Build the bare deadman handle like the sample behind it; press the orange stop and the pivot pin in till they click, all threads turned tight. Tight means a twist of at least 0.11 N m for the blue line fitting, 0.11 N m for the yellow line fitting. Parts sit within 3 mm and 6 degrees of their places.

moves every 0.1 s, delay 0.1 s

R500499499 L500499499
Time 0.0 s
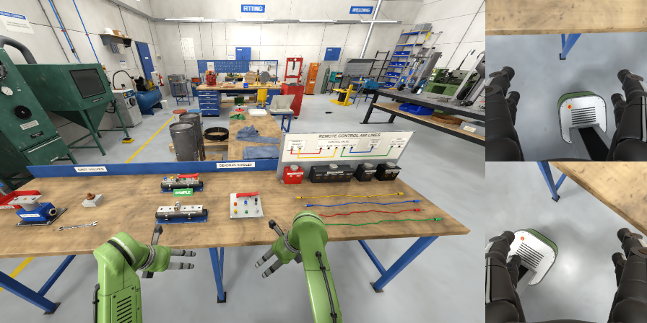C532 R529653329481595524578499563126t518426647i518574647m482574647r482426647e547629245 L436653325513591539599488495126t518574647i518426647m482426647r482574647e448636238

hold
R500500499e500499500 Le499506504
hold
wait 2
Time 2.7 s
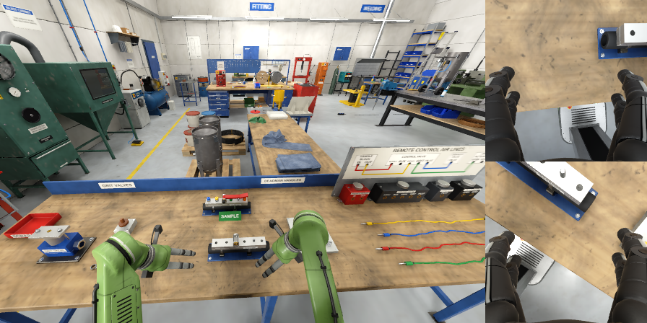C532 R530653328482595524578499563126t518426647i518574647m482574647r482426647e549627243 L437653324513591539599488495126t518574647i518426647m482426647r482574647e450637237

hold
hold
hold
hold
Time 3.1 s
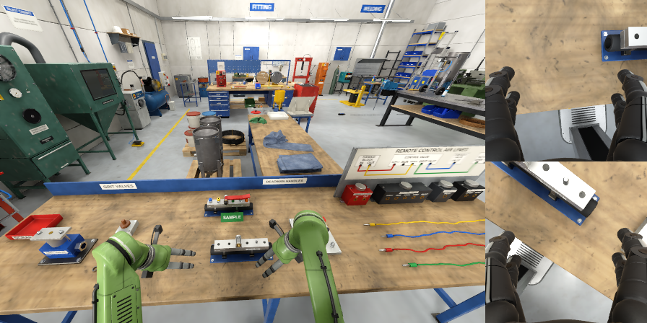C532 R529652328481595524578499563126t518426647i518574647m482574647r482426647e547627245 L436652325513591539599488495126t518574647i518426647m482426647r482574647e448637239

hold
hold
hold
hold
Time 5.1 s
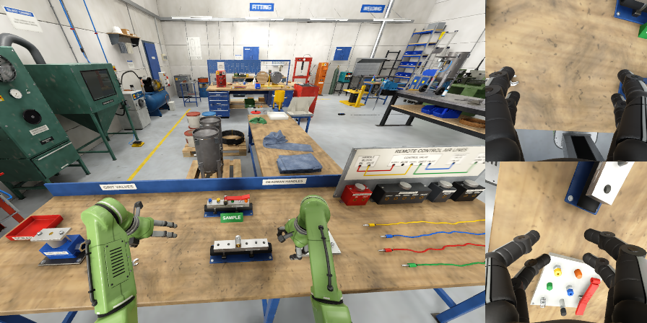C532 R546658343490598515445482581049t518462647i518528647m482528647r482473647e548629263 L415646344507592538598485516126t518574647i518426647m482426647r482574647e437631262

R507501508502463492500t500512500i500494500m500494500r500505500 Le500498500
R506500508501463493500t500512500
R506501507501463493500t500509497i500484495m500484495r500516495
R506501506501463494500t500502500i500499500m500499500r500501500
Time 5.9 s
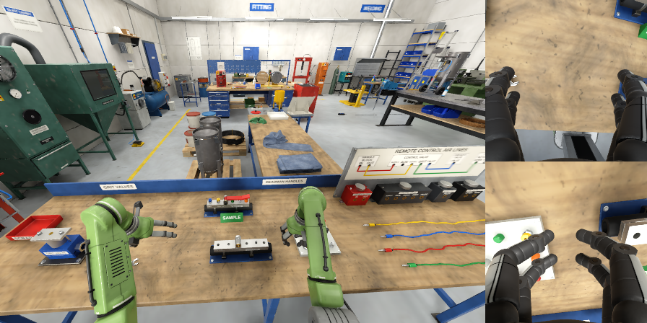C532 R551660348495600508400496496027t518478647i518521647m482521647r482479647e549629272 L414646344507592538598486516126t518574647i518426647m482426647r482574647e437630262

R508502504499462496500
R509503503499461496500
R509504503499461497500
R511504503499461497500
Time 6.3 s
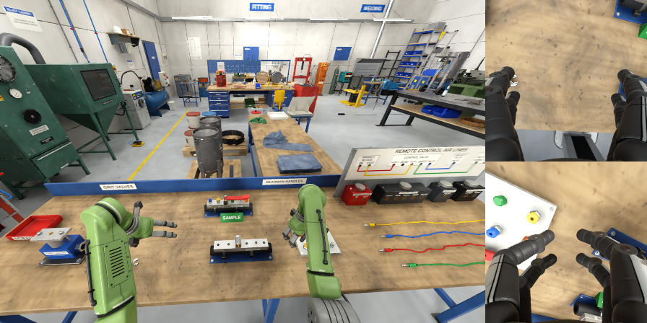C532 R555662350498600504421500439027t518478646i518521647m482521647r482479647e550630277 L414646344507592538598486516126t518574647i518426647m482426647r482574647e437630262

R514503504498462497500
R517505504498465497500
R518506505498470498500
R517506506499479499500
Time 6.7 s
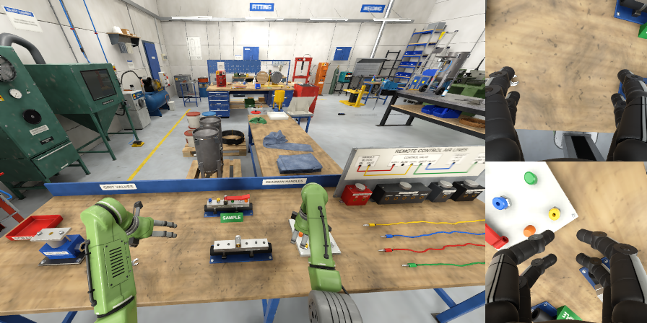C532 R560663352500600501455500411027t518478646i518521647m482521647r482479647e552629280 L414646344507592538598486516126t518574647i518426647m482426647r482574647e437630262

R515505506500488500500
R509503503500495500500
hold
hold
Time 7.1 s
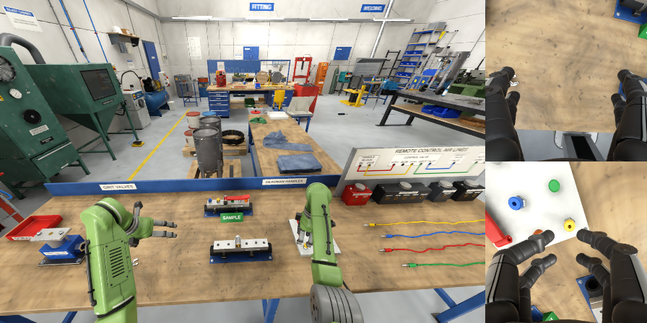C532 R565666354500600499470499405027t518478646i518521647m482521647r482479647e554630283 L414646344507592538598486516126t518574647i518426647m482426647r482574647e437630261

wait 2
R500499499
hold
R500498498
L500499498
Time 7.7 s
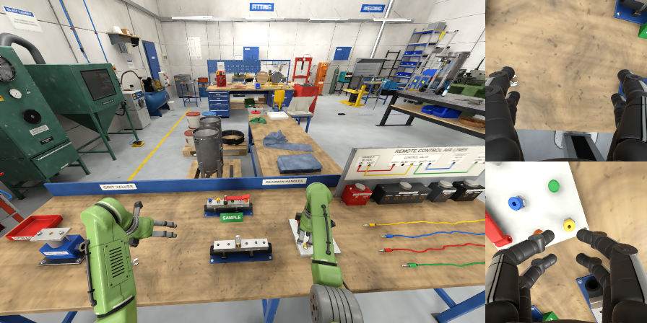C532 R565665354500600499470499405027t518478646i518521647m482521647r482479647e554630283 L414646344507592538598486516126t518574647i518426647m482426647r482574647e437630262

hold
hold
R500507497
R499515496501499500500e499509494
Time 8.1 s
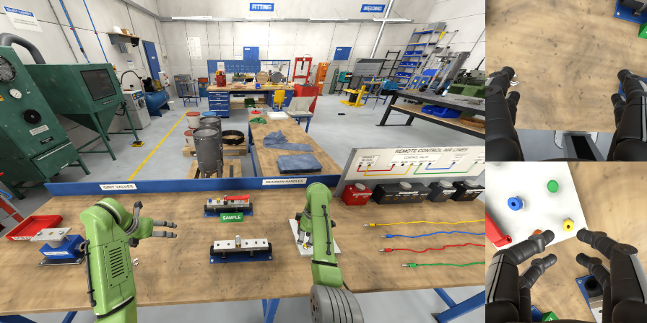C532 R565665353500600499469499405027t518478646i518521647m482521647r482479647e554631282 L414646344507592538598486516126t518574647i518426647m482426647r482574647e437630262

R499519496e498509492
R499517497e499507494
R500516497e499507495
R500512499e499506497
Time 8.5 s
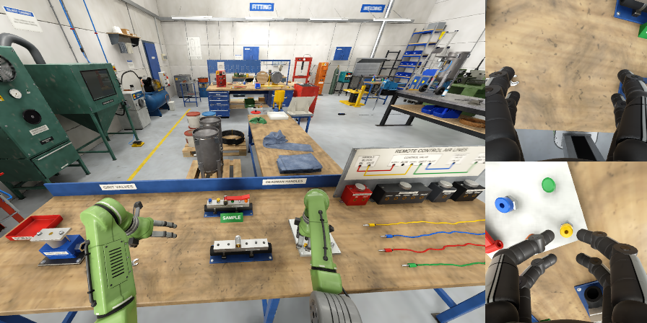C532 R565672352500600500470500405027t518478646i518521647m482521647r482479647e553633280 L414646344507592538598486516126t518574647i518426647m482426647r482574647e437630262

R501507499e500505500 Le500499501
R500502499
hold
hold
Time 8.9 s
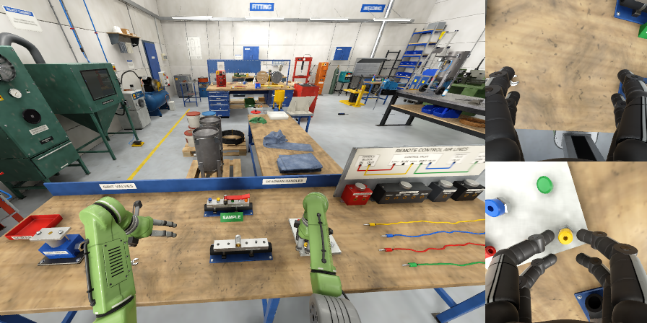C532 R565675352500600500470500405027t518478646i518521647m482521647r482479647e553635279 L414645344507592538598486516126t518574647i518426647m482426647r482574647e437629262

Rt500505500i500495500m500495500r500505500
Rt500510500
Rt500505500i500494500m500494500r500506500
Rt500505500i500494500m500494500r500506500
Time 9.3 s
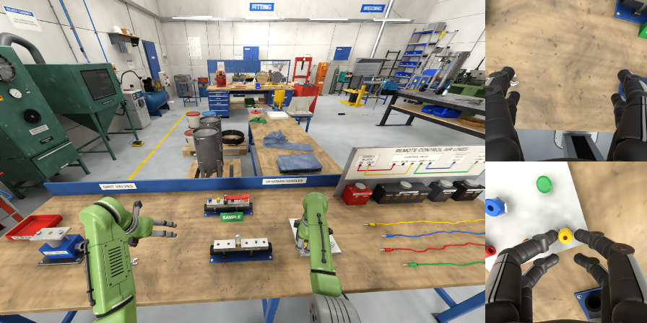C532 R565675352500600500470500405017t518485647i518518647m482518647r482482647e553635279 L414645344507592538598486516126t518574647i518426647m482426647r482574647e437630262

Rt500502499i500497499m500497499r500503499
Rt500507498i500492497m500492497r500507497
Rt500511495i500486493m500488494r500512494
Rt500512495i500484493m500487494r500513494
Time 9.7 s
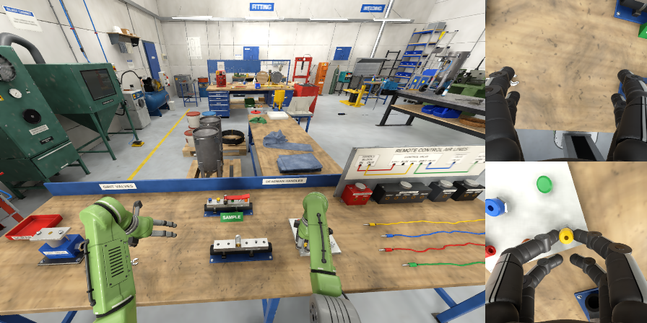C532 R565675352500600500470500405013t518486646i518515646m482508644r482491644e553635279 L414645344507592538598486516126t518574647i518426647m482426647r482574647e437630261

Rt500512495i500483493m500490496r500510496
Rm500493497
R500495499
R500488499
R498479499500499500500e499482501 Le500501501
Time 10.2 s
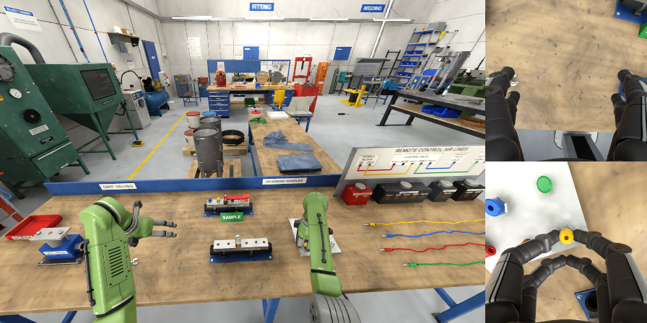C532 R565674352500600500470500404012t518487646i518515646m482506643r482494643e553634279 L414645344507592538598486516126t518574647i518426647m482426647r482574647e437630261

R496470499500498499500
R486463497500493500500
R474459495500487500500
R460457494500480500500
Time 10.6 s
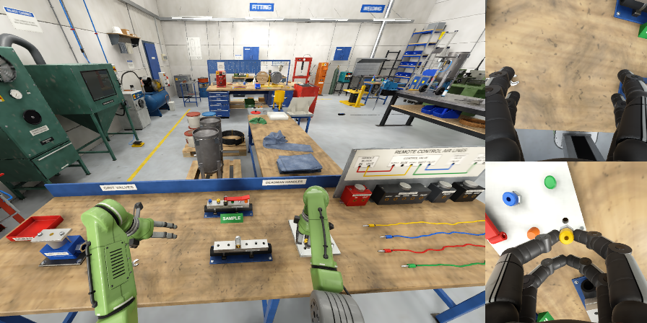C532 R561663352500600500477500403012t518487646i518515646m482506643r482494643e551625279 L414647344507592538598486516126t518574647i518426647m482426647r482574647e437632262

R450462493500475500500 L500499499
R442471491499471500500
R439478490499469500500
R437484490499467501500
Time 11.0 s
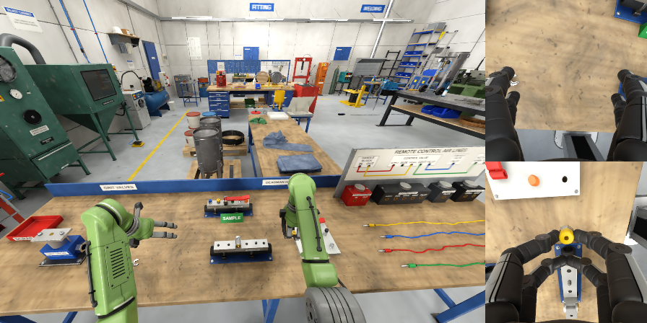C532 R544650350501600501507501400012t518487646i518515646m482506643r482494643e546616278 L414647344507592538598486516126t518574647i518426647m482426647r482574647e437632262

R437489491500466501500
R436494491500466501500
R436499491500466501500
R436505491500466501500e475502507
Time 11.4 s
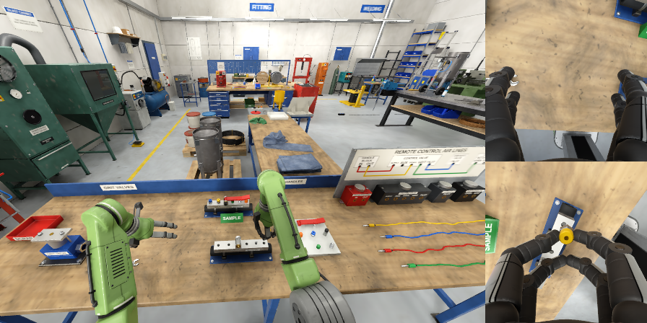C532 R514646346501600500557500418012t518487646i518515646m482506643r482494643e535611278 L414647344507592538598486516126t518574647i518426647m482426647r482574647e437632262

R437511492500466501500e474503507
R443517493500469501500e476503505
R454522495500474501500
R468525496500482501500
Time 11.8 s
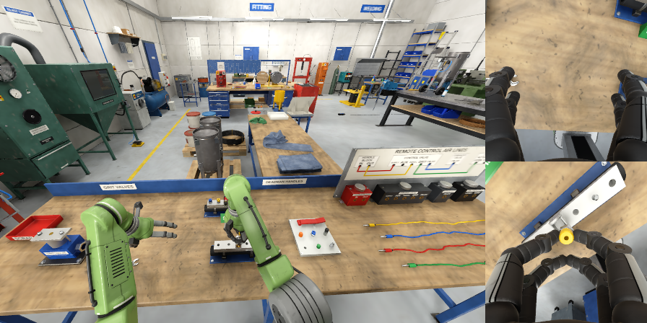C532 R492649344501600500585499447012t518487646i518515646m482506643r482494643e527611279 L415646344507592538598485516126t518574647i518426647m482426647r482574647e437631262

R484522497501490501500
R495515498501496501500
R500507499
hold
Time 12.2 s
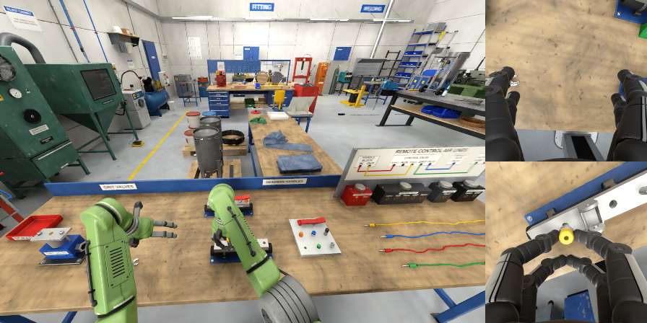C532 R483658343500600500593500464012t518487646i518515646m482506643r482494643e523617280 L415646344507592538598485516126t518574647i518426647m482426647r482574647e437631262

hold
hold
hold
R502499499
R503499499
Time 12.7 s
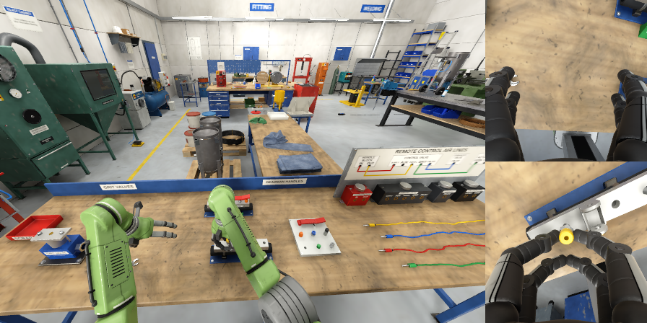C532 R483658343500600500593500464012t518487646i518515646m482506643r482494643e523617280 L415646344507592538598485516126t518574647i518426647m482426647r482574647e437631262

hold
hold
hold
R500501500499500500500t500514494i500480491m500489495r500511495
R500503501t500515494i500479491
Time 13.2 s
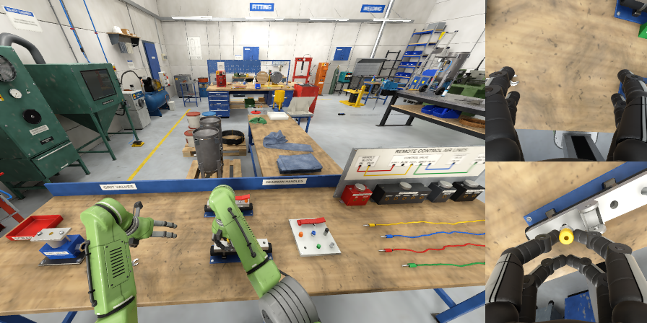C532 R483658343500600500593500463012t518487646i518515646m482506643r482494643e523617280 L415646344507592538598485516126t518574647i518426647m482426647r482574647e437631262

R500505501499500500500
R501504500m500489494r500511494
R501504499t500515493
R501504498500501500500
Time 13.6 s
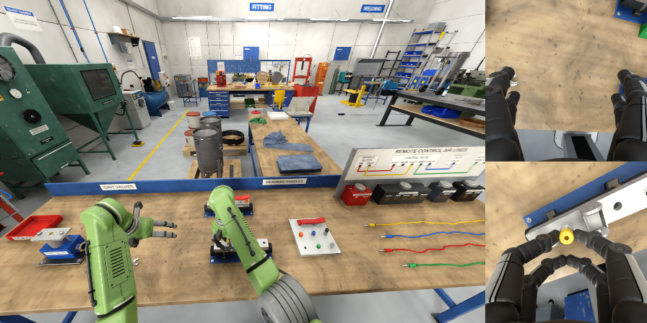C532 R483660343500600499593499463012t518487646i518515646m482506643r482494643e523617281 L415646344507592538598485516126t518574647i518426647m482426647r482574647e437631262

R500503499501506500500
R499502500502514500500
R498502501501526500500
R497502503500536501500
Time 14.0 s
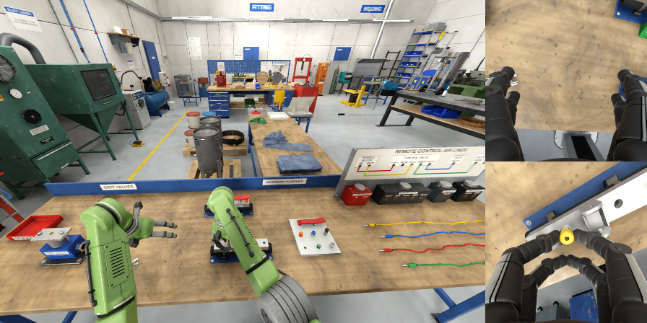C532 R482661344501600500588499452012t518487646i518515646m482506643r482494643e522617281 L415646344507592538598485516126t518574647i518426647m482426647r482574647e437631262

R497501505500547501500
R497501506500555500500
R498501508500559500500
R500501508501560500500
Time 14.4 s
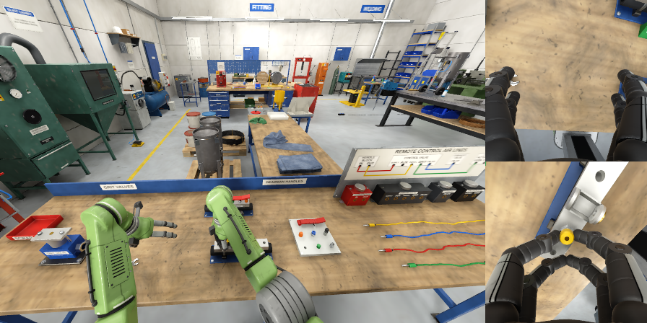C532 R481661346501600500538499408012t518488646i518515646m482506643r482494643e521612283 L415646344507592538598485516126t518574647i518426647m482426647r482574647e437631262

R502501508501561501500
R504501508500561501500
R506501507500560501500
R507501506500560500500e502494504
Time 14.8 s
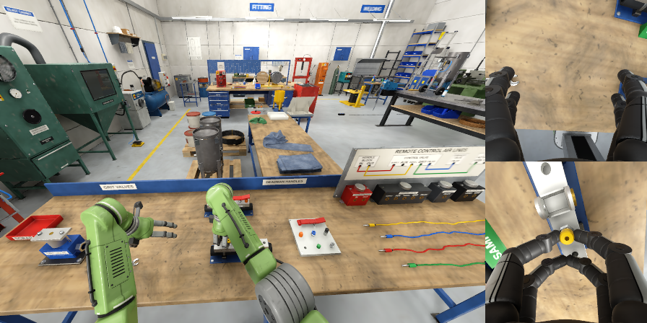C532 R481661350500600500456500410012t518488646i518515646m482506643r482494643e521607285 L415646344507592538598485516126t518574647i518426647m482426647r482574647e437631262

R509501504500560500500e502499503
R510501503500561500500e503502502
R510501501500561500500e504502500
R510501499500556500500e504501499
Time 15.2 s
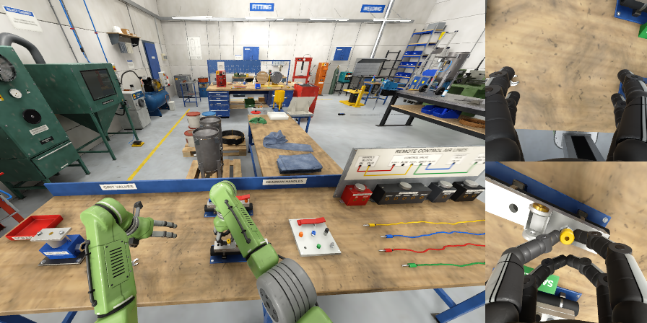C532 R484661352500600500404500474012t518488646i518515646m482506643r482494643e523607285 L415646344507592538598485516126t518574647i518426647m482426647r482574647e437631262

R507501498500536500500
R503501498500516500500
hold
R501500499
